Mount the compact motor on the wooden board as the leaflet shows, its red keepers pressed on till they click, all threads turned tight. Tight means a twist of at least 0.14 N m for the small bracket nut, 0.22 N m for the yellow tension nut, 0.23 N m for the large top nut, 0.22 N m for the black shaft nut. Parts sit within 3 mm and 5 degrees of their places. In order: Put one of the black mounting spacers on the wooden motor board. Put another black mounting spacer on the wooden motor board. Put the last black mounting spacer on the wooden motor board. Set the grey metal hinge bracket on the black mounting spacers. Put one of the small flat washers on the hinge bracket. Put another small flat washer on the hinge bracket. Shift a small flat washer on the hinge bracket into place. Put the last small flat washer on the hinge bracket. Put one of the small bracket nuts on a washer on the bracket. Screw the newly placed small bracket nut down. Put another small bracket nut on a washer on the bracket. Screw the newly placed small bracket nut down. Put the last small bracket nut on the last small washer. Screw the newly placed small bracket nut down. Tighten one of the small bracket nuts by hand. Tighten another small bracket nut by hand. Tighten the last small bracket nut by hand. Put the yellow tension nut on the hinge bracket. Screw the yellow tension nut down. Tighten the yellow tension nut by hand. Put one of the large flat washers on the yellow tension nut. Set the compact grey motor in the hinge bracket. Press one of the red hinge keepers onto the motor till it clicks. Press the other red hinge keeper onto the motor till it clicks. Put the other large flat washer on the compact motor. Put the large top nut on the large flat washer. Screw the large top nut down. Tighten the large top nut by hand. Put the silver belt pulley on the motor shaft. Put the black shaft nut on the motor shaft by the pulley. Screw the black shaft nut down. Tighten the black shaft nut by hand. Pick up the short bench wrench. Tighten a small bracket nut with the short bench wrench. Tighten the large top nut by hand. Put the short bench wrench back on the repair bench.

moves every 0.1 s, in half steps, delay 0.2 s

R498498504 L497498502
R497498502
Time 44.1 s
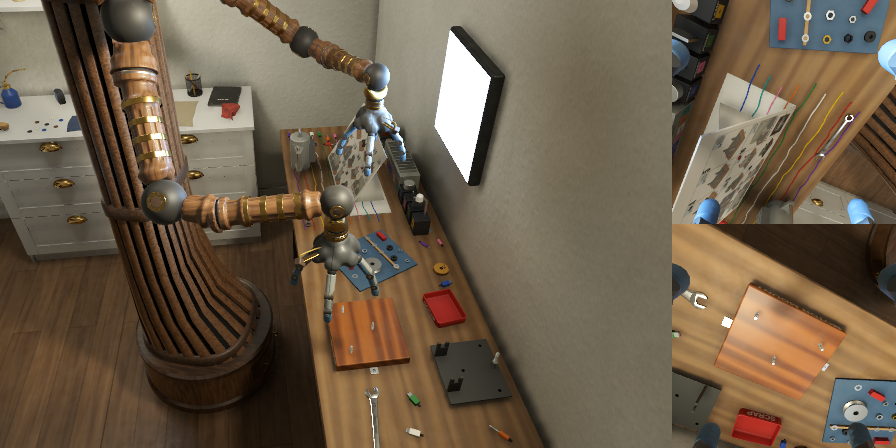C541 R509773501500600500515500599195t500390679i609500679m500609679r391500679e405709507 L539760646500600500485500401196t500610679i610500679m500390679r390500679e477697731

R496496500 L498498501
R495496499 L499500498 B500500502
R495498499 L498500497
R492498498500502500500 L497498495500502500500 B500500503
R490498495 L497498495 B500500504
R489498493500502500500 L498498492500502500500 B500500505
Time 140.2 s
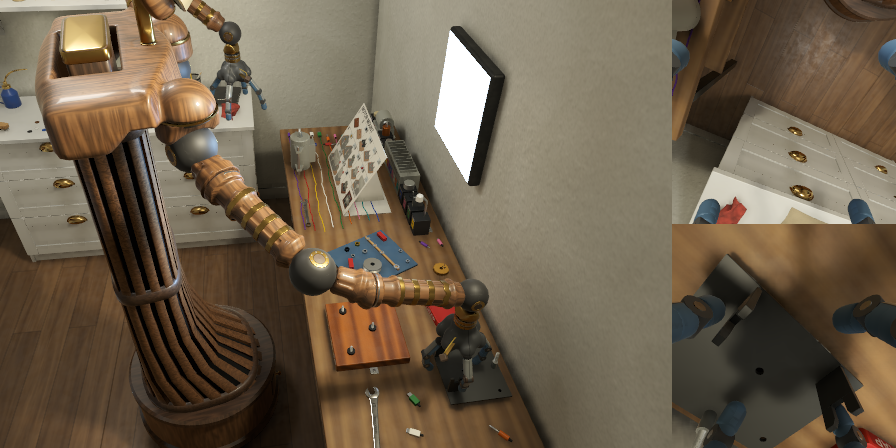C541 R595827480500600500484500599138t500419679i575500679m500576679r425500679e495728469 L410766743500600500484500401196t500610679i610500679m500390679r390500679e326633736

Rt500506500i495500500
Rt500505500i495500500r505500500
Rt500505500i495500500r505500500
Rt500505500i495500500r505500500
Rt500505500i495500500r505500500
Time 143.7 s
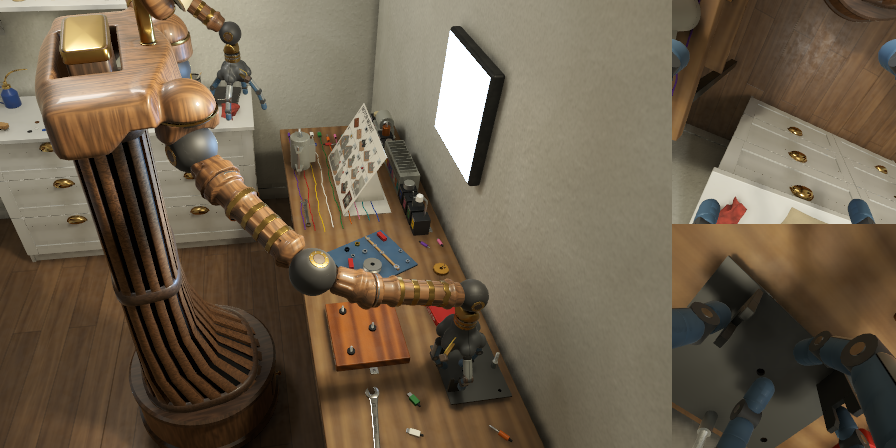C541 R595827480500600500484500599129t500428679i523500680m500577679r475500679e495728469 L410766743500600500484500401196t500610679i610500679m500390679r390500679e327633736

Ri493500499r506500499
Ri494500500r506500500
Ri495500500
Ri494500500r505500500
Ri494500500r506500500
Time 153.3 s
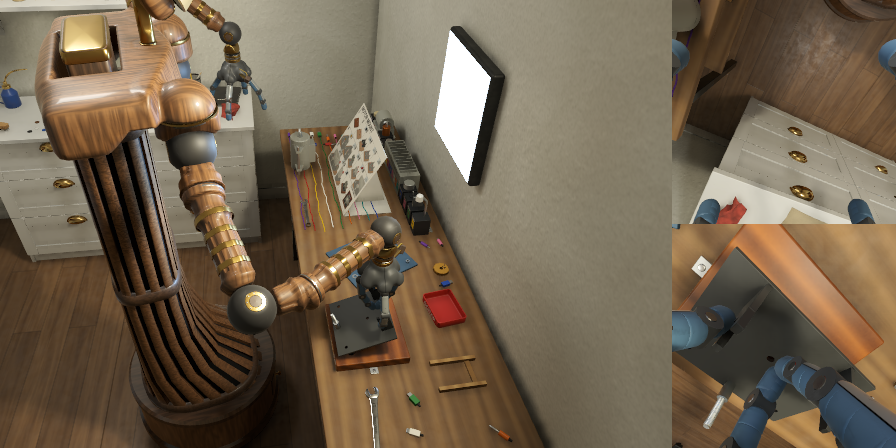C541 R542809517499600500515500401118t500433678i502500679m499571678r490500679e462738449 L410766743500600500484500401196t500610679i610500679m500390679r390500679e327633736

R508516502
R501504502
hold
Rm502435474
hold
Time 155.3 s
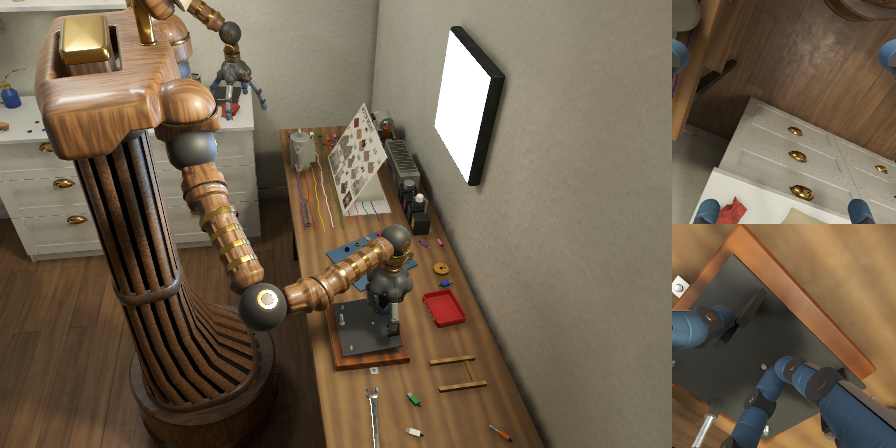C541 R548817518499600500517500401118t500433678i502500679m498571678r490500679e467741454 L410766743500600500484500401196t500610679i610500679m500390679r390500679e327633736

R503506501e503500501
R503506501e502502503
R503506501e502504503
R503502501e502502503
Re501500502
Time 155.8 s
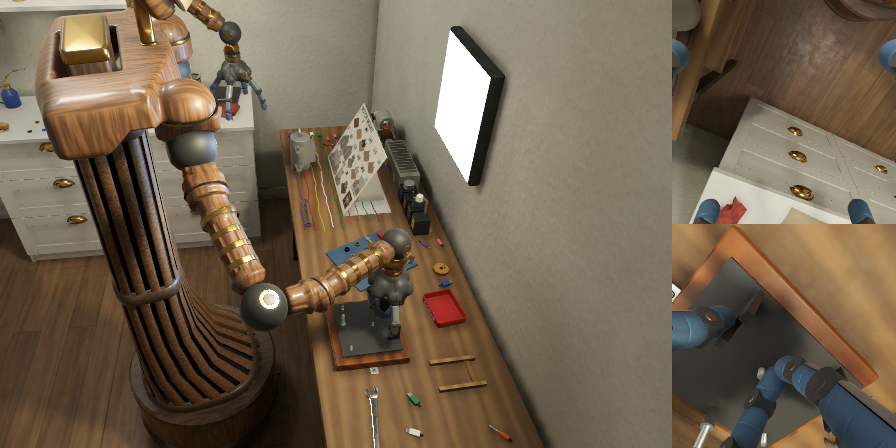C541 R549820519499600500516500401118t500433678i502500679m500571678r490500679e468743455 L410766743500600500484500401196t500610679i610500679m500390679r390500679e327633736

hold
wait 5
R499498498t500525495i467500476m502464493r533500476
Rt500499500i499500500m500499500r501500500
Ri501500498m500501500r499500500
Rt500499500i502500497m500501500r499500499
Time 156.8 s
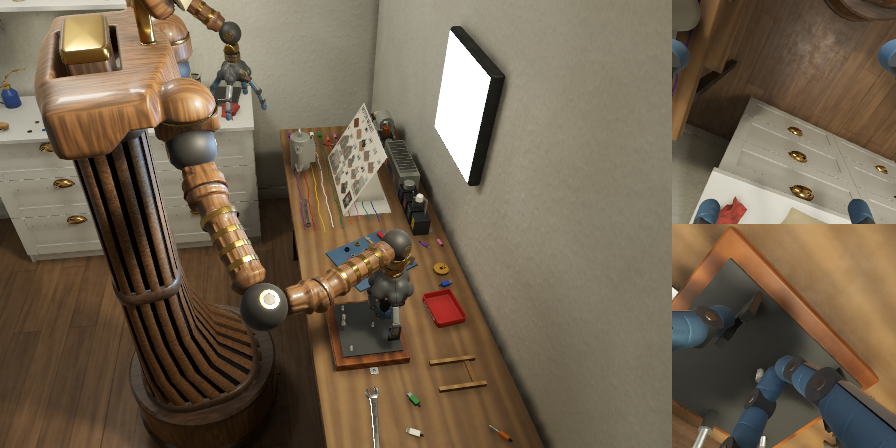C541 R550821519499600500516500401120t500432678i503500680m499572679r489500680e468743455 L410766743500600500484500401196t500610679i610500679m500390679r390500679e327633737

Rt500499500i502500497m501501500r499500499
Rt500498500i503500499m501502500r499500499
Rt500492500i513500500m501508500r489500499
Rt500486500i524500501m500513500r479500499
R498500501t500484500i533500501m500516500r469500500
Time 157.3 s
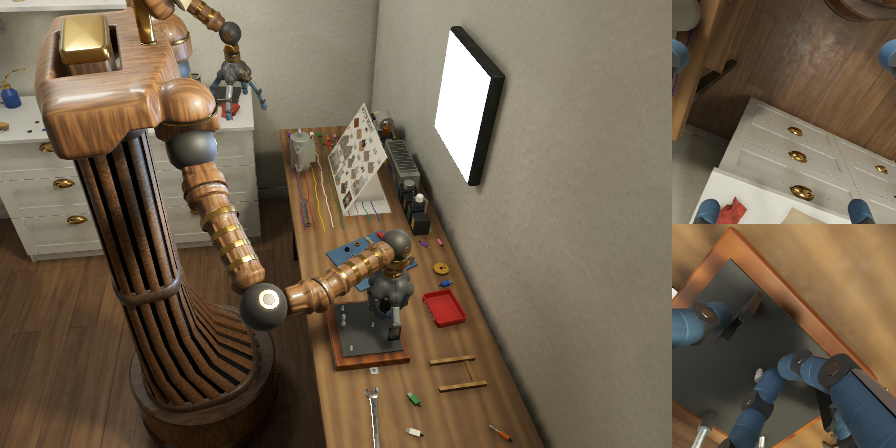C541 R550821519500600500517500401126t500429678i507500678m500575679r487500679e468743455 L410766743500600500484500401196t500610679i610500679m500390679r390500679e327633737

Rt500484500i537500501m500517500r465500500
Rt500484500i538500501m500517500r463500500
Rt500490500i533500500m500511500r468500500
Rt500496500i527500500m500504500r474500500
Rt500502500i520500500m500498500r483500500
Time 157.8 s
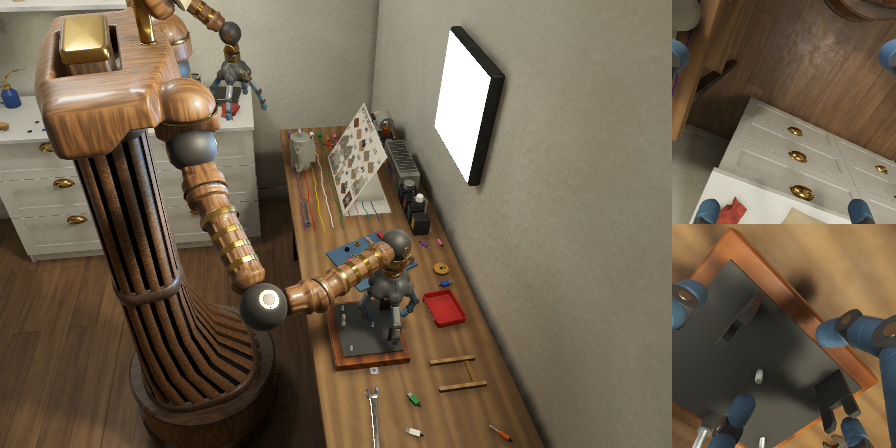C541 R550821519500600500517500401180t500402679i560500679m500602679r436500679e468743455 L410766743500600500484500401196t500610679i610500679m500390679r390500679e327633737

R497490499t500503500m500496500
R497474499t500504500m500496500
R499456498t500504500m500496500
R499440498t500504500m500496500e510470489
R497440499t500504500m500496500e513468490
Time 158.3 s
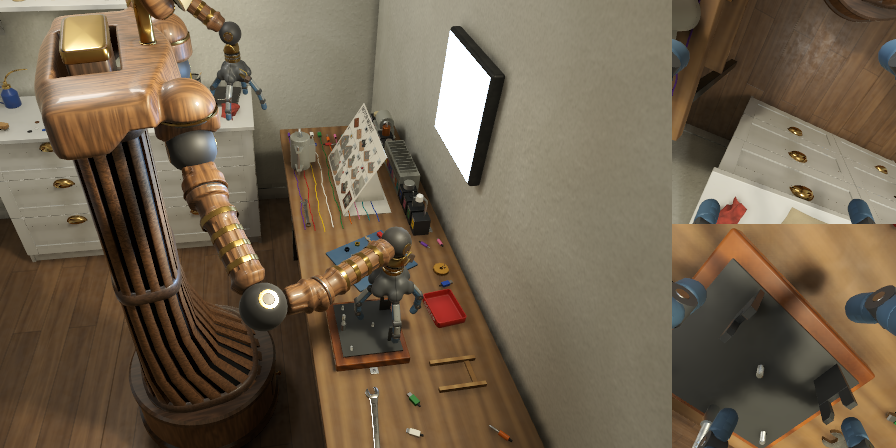C541 R550816519500600500517500401171t500407679i580500679m500597679r420500679e468741454 L410766743500600500484500401196t500610679i610500679m500390679r390500679e327633737

R497452499t500504500m500496500
R498470501t500505500m500495500
Rt500505500m500495500
R499496498t500505500m500495500
R499498498t500504500m500496500
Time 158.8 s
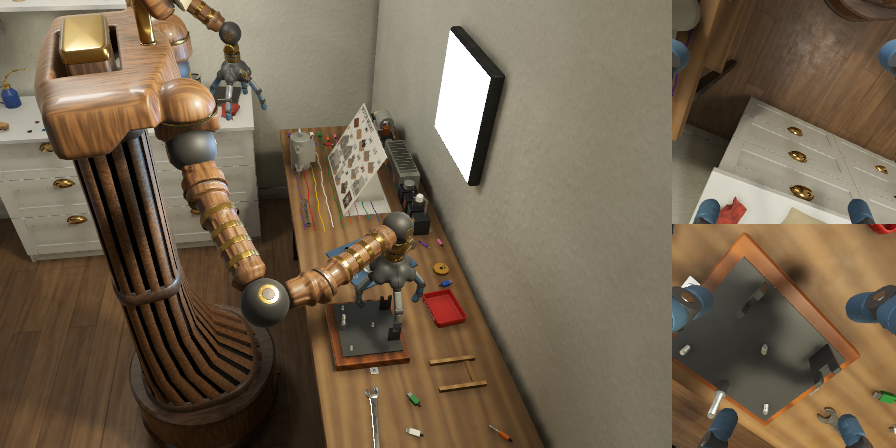C541 R550805519500600500517500401157t500414679i580500679m500591679r420500679e470736452 L410766743500600500484500401196t500610679i610500679m500390679r390500679e327633737

Rt500504500m500495500
Rm500495500
Rm500495500
Rt500499500i505500500m500498500r496500500
Rt500492502i521500499m500507501r479500499
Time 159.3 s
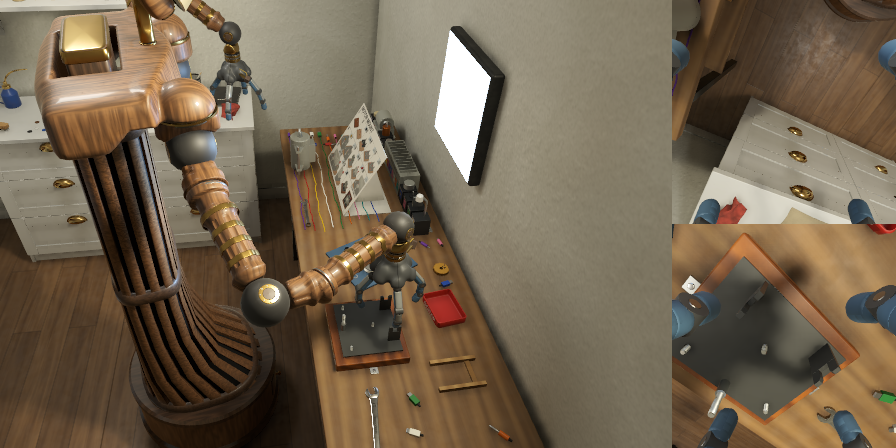C541 R550805519500600500517500401145t500419679i580500679m500584679r420500679e470736452 L410766743500600500484500401196t500610679i610500679m500390679r390500679e327633736

Rt500481502i538500495m500517501r462500495
Rt500476500i551500484m500523500r449500484
Rt500484499i544500479m500519499r456500479
Rt500489498
Rt500495499i512500491r488500491
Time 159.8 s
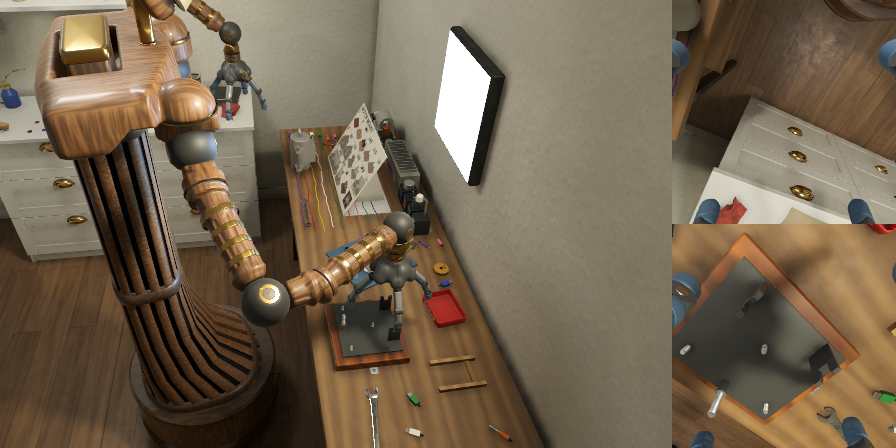C541 R550805519500600500517500401193t500394680i634500666m500606679r366500666e470736452 L410766743500600500484500401196t500610679i610500679m500390679r390500679e327633737

Rt500498500i504500498
Rt500501500i502500499
R497490499t500508500m500494500
R497474499500498500500t500512500m500488500
R497460511500496500500t500511500m500489500
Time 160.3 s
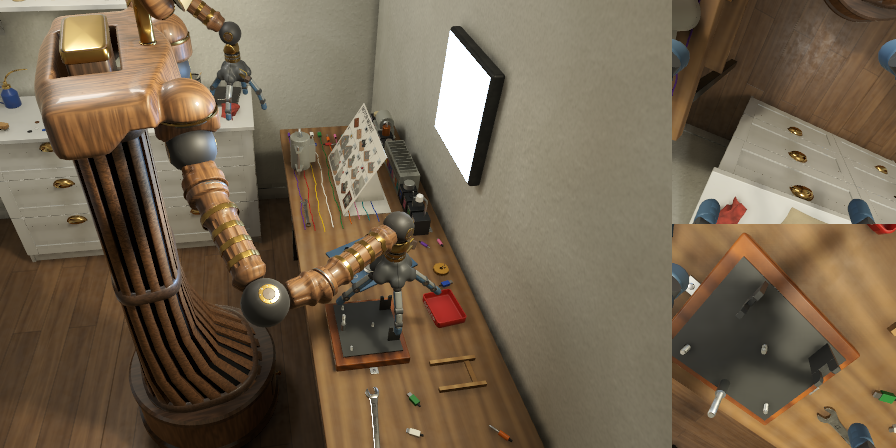C541 R550805519500600500517500401195t500392679i646500657m500608679r354500657e470736452 L410766743500600500484500401196t500610679i610500679m500390679r390500679e327633736

R495454531500492500500t500508500m500489500
R492472556500490500500t500506500m500489500e536488518
R493506581500490500500t500505500m500489500e545504531
R491530597500490500500t500506500m500489500e550518544
R490536600500490500500t500507500m500489500e550526552
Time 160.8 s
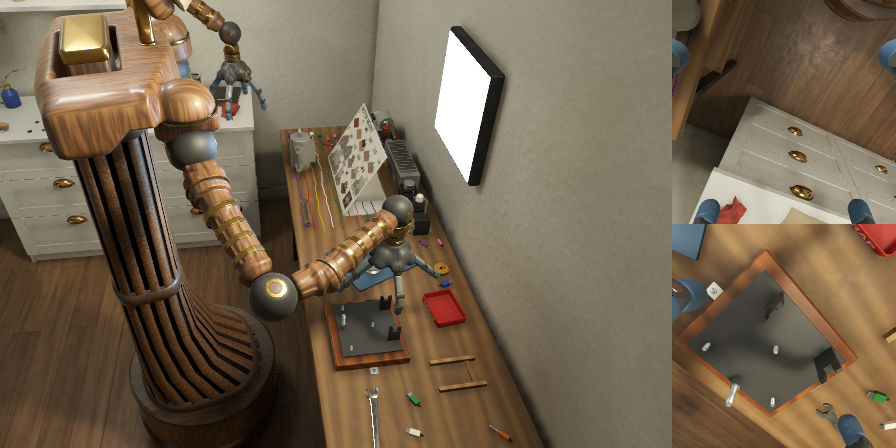C541 R549798530500600500524500403162t500407679i646500658m500589679r354500657e477733455 L410766743500600500484500401196t500610679i610500679m500390679r390500679e327633737

R488536601500490500500t500507500m500489500e547528554
R487534599502490499500t500508500m500489500e547526558
R487534599502490499500t500508500m500489500e546524561
R489534598502492499500t500508500m500489500e547524565
R490534600502490499500t500508500m500488500e544524569
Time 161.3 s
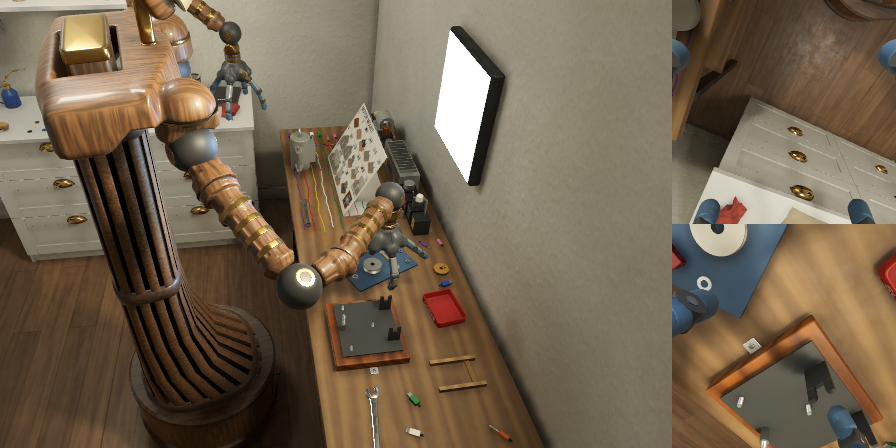C541 R546808558500600500532500405133t500419679i646500658m500572679r354500657e490740471 L410766743500600500484500401196t500610679i610500679m500390679r390500679e327633736

R490536600502490499500t500508500m500488500e542524573
R490534600502490499500t500508500m500488500e541520576
R489534598502490499500t500511500m500487500e538520578
R489534598502490499500t500512500m500487499e534520580
R489534598502492499500t500512499m500487493e532518584
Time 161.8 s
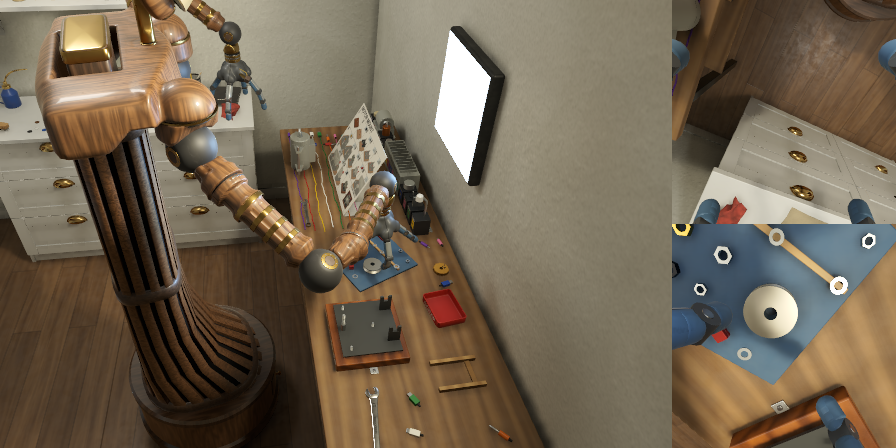C541 R544818586499600500541500409102t500433679i646500658m500554679r354500657e502746491 L410766743500600500484500401196t500610679i610500679m500390679r390500679e327633736

R489534598502492499500t500513500m500487489e529516586
R491534597502490499500t500513500m500489488e525514588
R492532591502490499500t500512496m500489490e521512585
R491528582501492497500t500512489m500489494e515510580
R491522566501494497500t500511487m500490497e511508564
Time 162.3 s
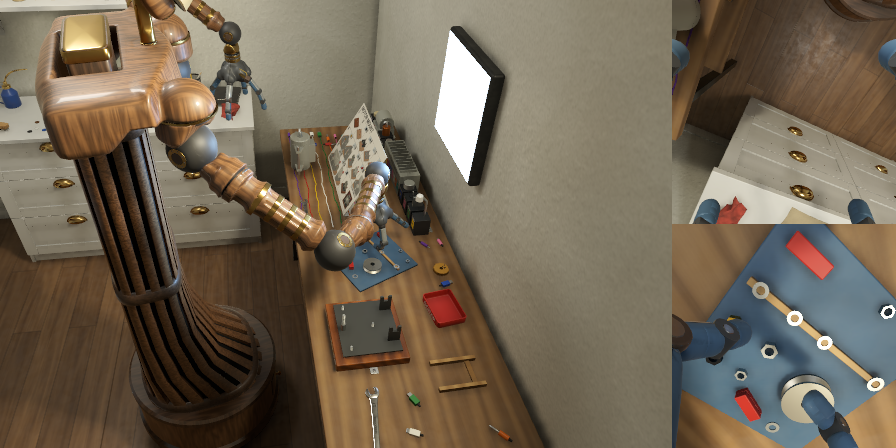C541 R542828613499600499549500413061t500454678i646500658m500534666r354500657e509750515 L410767743500600500484500401196t500610679i610500679m500390679r390500679e327633736

R493516546502496499500t500512489e505506544
R497508525t500511494m500495500e501504525
R500502507502498499500m500496500e501500509
Rt500505499
Rt500504500
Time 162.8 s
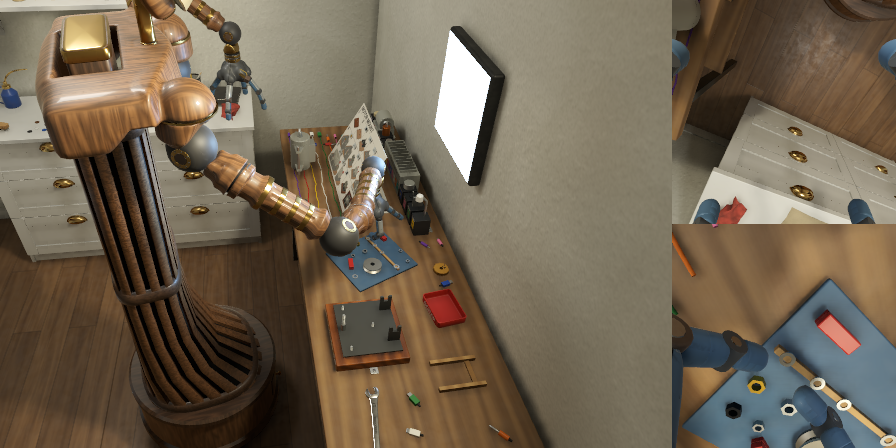C541 R540832625500600499552500415032t500472663i646500658m500523663r354500657e511751526 L410766743500600500484500401196t500610679i610500679m500390679r390500679e327633736

Rt500504500
Rt500502500
Rt500504498i499500501m500494497r502500502
Rt500502500i500499500m500500501r500499500
Rm500501500
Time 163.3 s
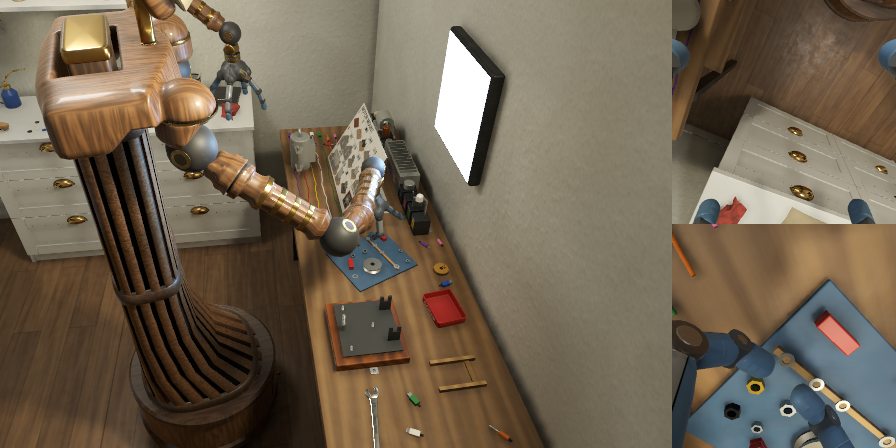C541 R541832625500600500552500415024t500477663i646500658m500521662r354500658e511751525 L410766743500600499484499401196t500610679i610500679m500390679r390500679e326633736

Rm500503501r499500499
hold
Ri500501500
R501500497
R500510496501500502500
R501520495499500503500
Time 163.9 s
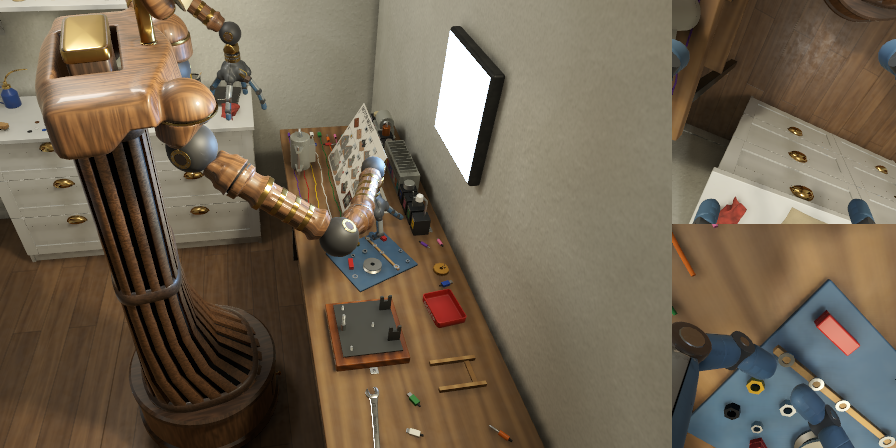C541 R541832625500600500552500415024t500478663i646500658m500522663r354500657e511751525 L410766743500600499484499401196t500610679i610500679m500390679r390500679e326633736

R501524495499500503500
R501522497499500503500
R499520498
R499516498
R498508497
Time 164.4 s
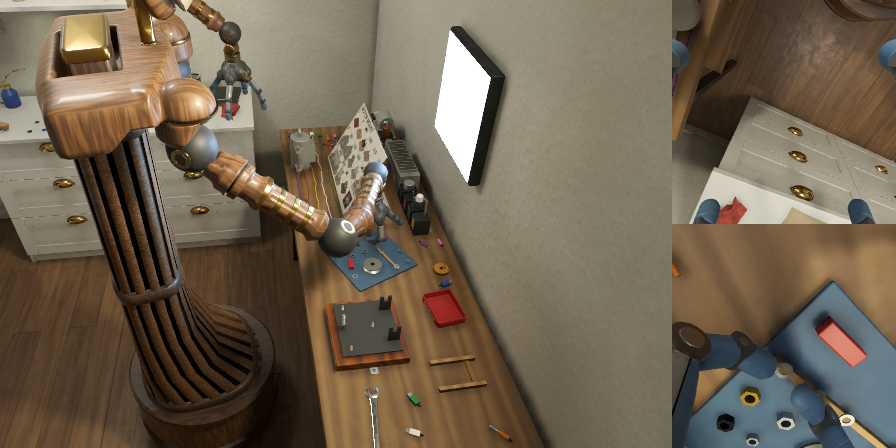C541 R541838624497600499552500415024t500478663i646500658m500522663r354500657e510753527 L410766743500600499484499401196t500610679i610500679m500390679r390500679e326633736

R498502497
hold
Rt500502501m500498501
Rt500504501m500496501
Rt500504501
Rt500505500m500496500
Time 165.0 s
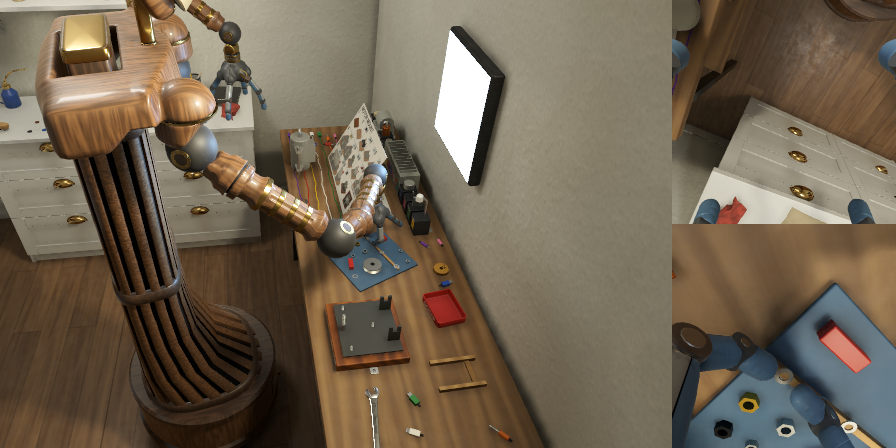C541 R541839624497600499552500415021t500480662i646500658m500520662r354500657e509754527 L410766743500600499484499401196t500610679i610500679m500390679r390500679e327633736

Rt500505500m500496500
Rt500505500m500496500
Rt500504501m500496501
Rt500500499m500498499r501500501
Rt500502497i496500503m500495496r507500506
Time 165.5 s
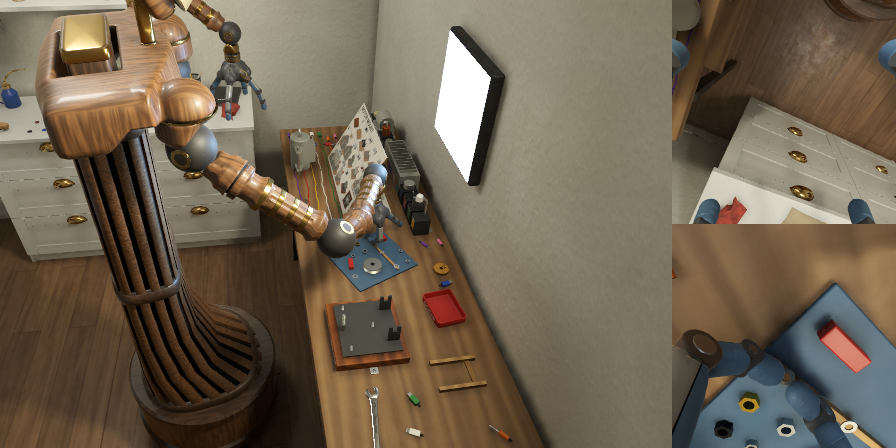C541 R541839624497600499552501415009t500487663i646500658m500516663r354500657e509754527 L410766743500600499484499401196t500610679i610500679m500390679r390500679e327633736

Ri492500507
Rt500504498i491500507m500495497r508500506
Ri494500504r508500506
Ri496500503r508500506
Ri493500504r508500505
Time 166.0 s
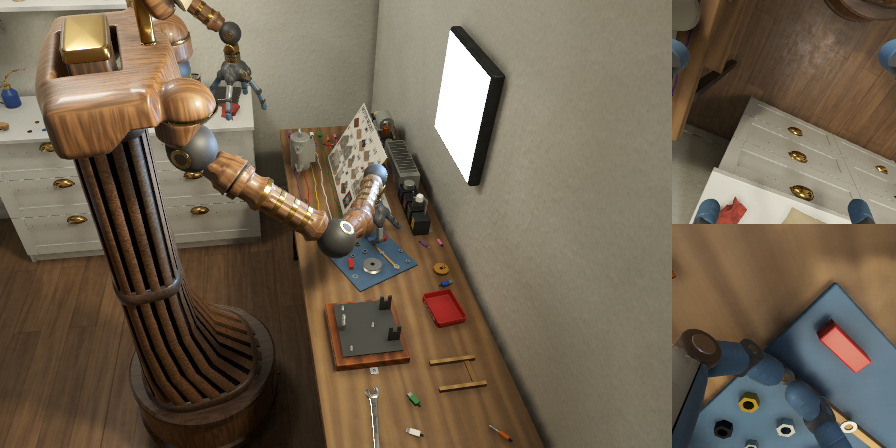C541 R541839624497600499552500415009t500486662i635500667m500515662r363500665e509754527 L410766743500600499484499401196t500610679i610500679m500390679r390500679e327633736

Ri493500504r508500505
Ri495500503r508500505
R499494498i494500503r508500504
R499486498e505490501
R499478498e509486499
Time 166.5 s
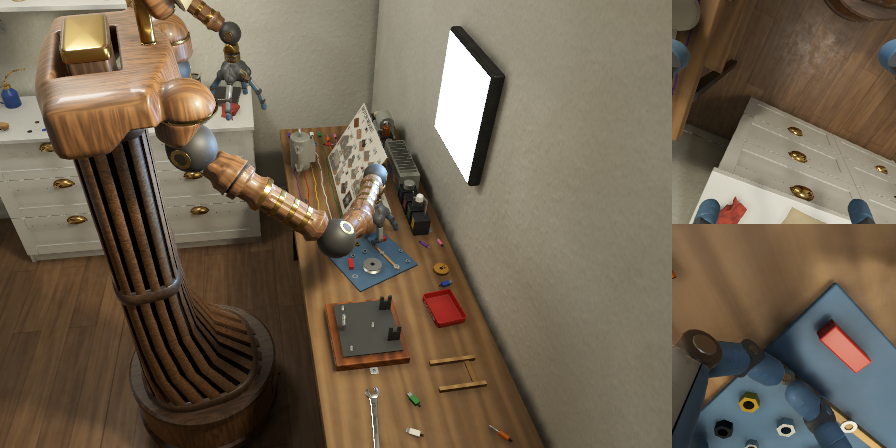C541 R541839624497600499552500415009t500487663i628500671m500515663r374500672e509754527 L410766743500600499484499401196t500610679i610500679m500390679r390500679e327633736

R497474495i497500502
R494472483
R492472467
R485480441
R476486418e479500424
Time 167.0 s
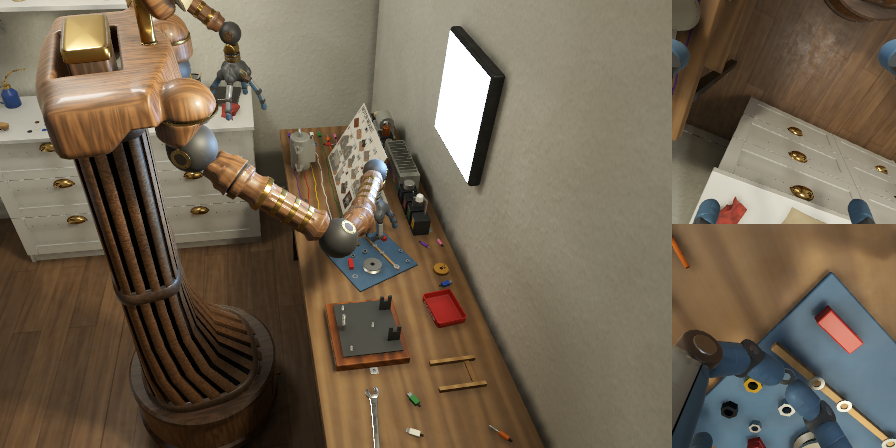C541 R540832621498600499552500415009t500487663i621500675m500515663r379500674e510751522 L410766743500600499484499401196t500610679i610500679m500390679r390500679e326633736

R472490404502500499500e473498409
R471490398e466498406
R472490396e461498409
R472488396e458494411
R470490397e453490411
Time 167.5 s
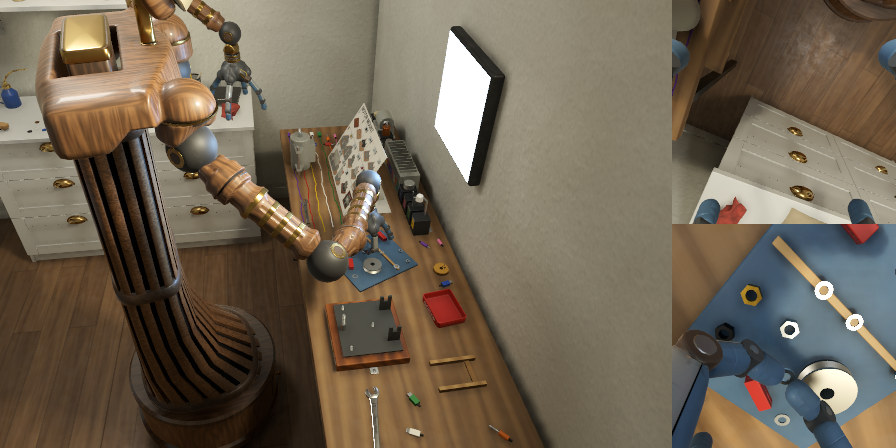C541 R534830599499600500552501415009t500487663i621500675m500515663r379500674e504752502 L410766743500600499484499401196t500610679i610500679m500390679r390500679e326633736

R470490397498500501500e450486413
R470490397e446482416
R472490396e440482417
R472490396500500500500e437476419
R472490396e433472421
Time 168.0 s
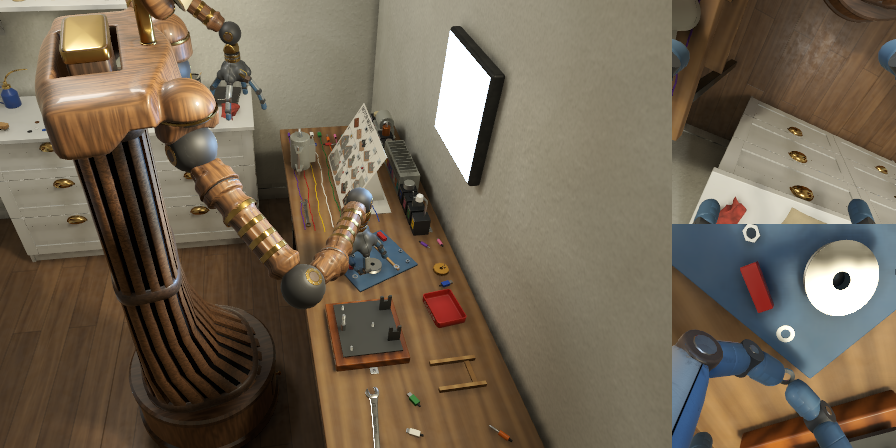C541 R525826568499600500552501415009t500487663i621500675m500515663r379500674e486748472 L410766743500600499484499401196t500610679i610500679m500390679r390500679e327633736

R472490396e432470427
R472490400e431468432
R473490409e434468442
R476490418e440470452
R483494440e457478468
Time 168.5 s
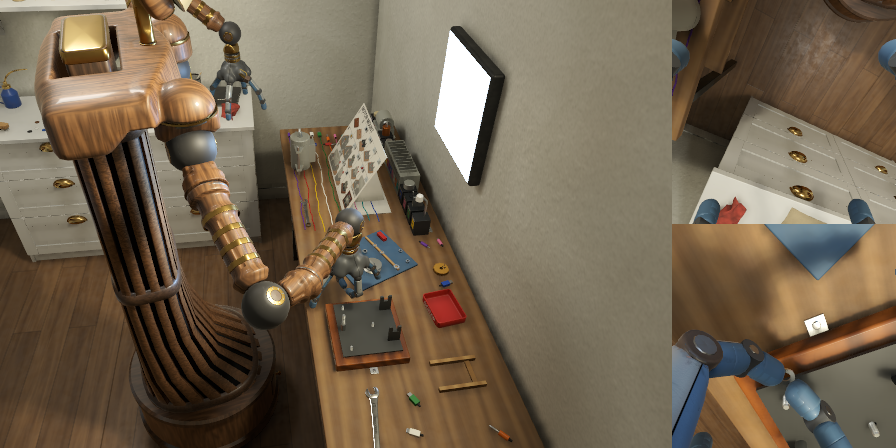C541 R519824543500600501552501415009t500487663i621500675m500515663r379500674e469741455 L410766743500600499484500401196t500610679i610500679m500390679r390500679e327633736

R488496461e474484481
R493498481500500500500
hold
hold
hold
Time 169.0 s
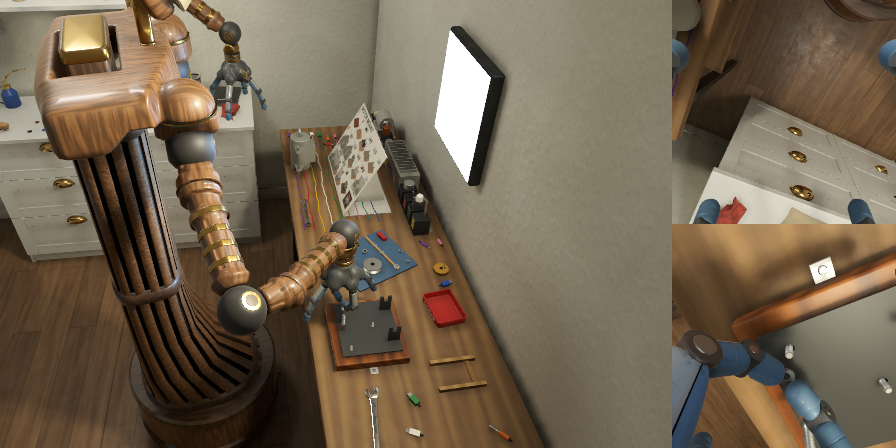C541 R515823531500600501552501415009t500487663i621500675m500515663r379500674e457736446 L410766743500600500484500401196t500610679i610500679m500390679r390500679e327633737

R504506507
R508514514497500499500
R507514512
R501512506
R498512501
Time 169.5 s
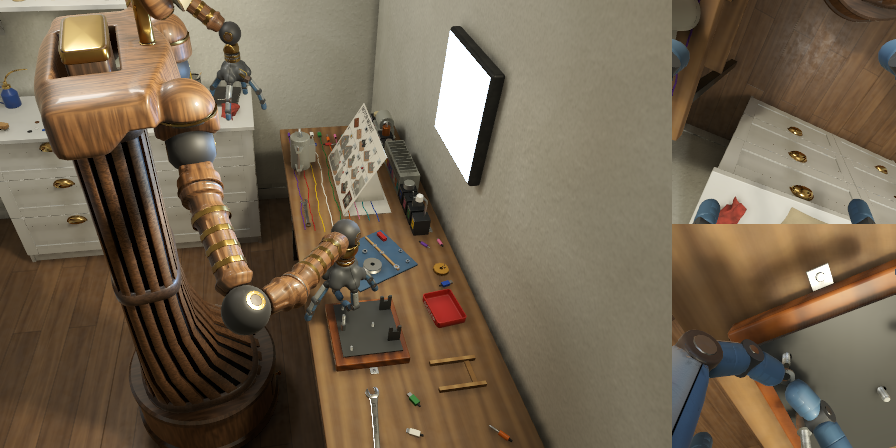C541 R517825533500600499553500415009t500487663i621500675m500515663r379500674e461738448 L410766743500600500484500401196t500610679i610500679m500390679r390500679e327633737

R497512499
R497516499
R499518498t500503498m500496497
R500512500t500501499m500498499
Rt500499500m500502501
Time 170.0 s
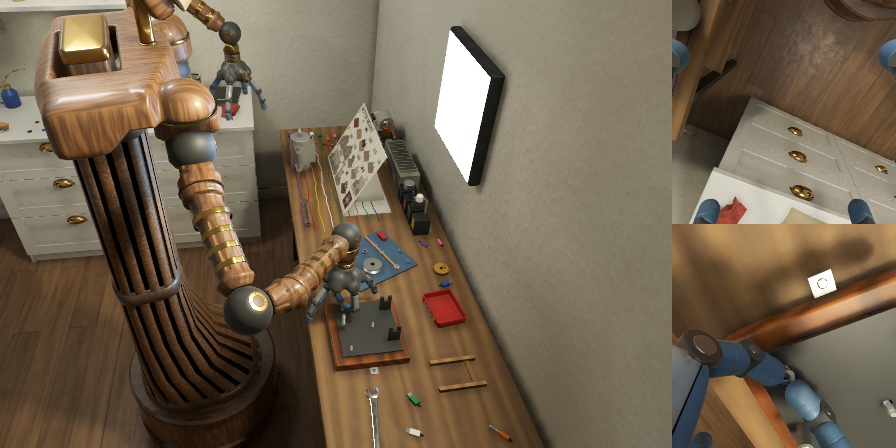C541 R517829534500600499552500415008t500487663i621500675m500515662r379500674e460739449 L410766743500600500484500401196t500610679i610500679m500390679r390500679e327633736

Rt500498500m500503502
Rt500498500m501504502
R499500498t500494500i506500497m500505501r494500497
Rt500493500i515500491m500505500r487500492
Ri516500490r485500491
